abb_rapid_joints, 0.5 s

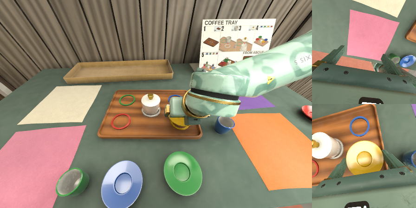R joints 141 34 -107 138 -133 98 -100, 490 -124 60, 49 -5 -87, -9 -100 0, 101. L joints 41 133 -6 121 164 -99 49, 397 398 182, 0 0 -100, 0 -100 0, 110. Torso joints 104. Base. Head -6 46. Camera 267 -8 351, 69 -7 -72, -10 -100 0
T_ROB_R: MoveAbsJ [140.7,33.8,-107.3,138.2,-133.0,97.9,-99.6], vmax, fine, tool0;
T_ROB_R: g_MoveTo 101.2;
T_ROB_L: MoveAbsJ [40.6,133.2,-5.6,121.2,164.0,-99.4,49.5], vmax, fine, tool0;
T_ROB_L: g_MoveTo 110.0;
Set_torso [103.7];
Set_base [0.0,0.0,0.0];
Set_head [-5.7,45.9];

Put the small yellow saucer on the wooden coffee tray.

T_ROB_R: MoveAbsJ [137.6,32.7,-110.2,138.5,-137.6,96.7,-96.7], vmax, fine, tool0;
T_ROB_R: g_MoveTo 96.3;
Set_base [0.1,0.0,0.0];
Set_head [-5.6,45.9];
